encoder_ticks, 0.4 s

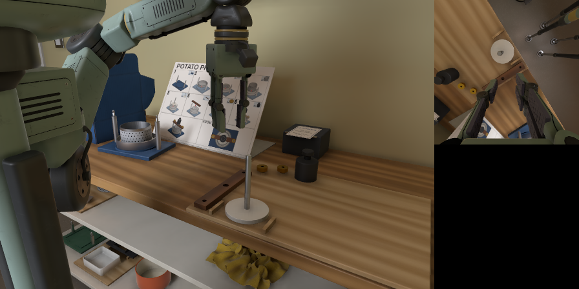R joints -34 118 57 114 50 105 38, 501 -196 197, 0 1 -100, -74 67 0, 36. Torso joints 576. Base. Camera -60 -438 356, 85 41 -33, 43 -90 0
1663,3394,2696,3346,2612,3238,2485,36,576,0,0,2048

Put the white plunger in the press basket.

1776,3385,2732,3348,2635,3213,2384,36,576,0,0,2048
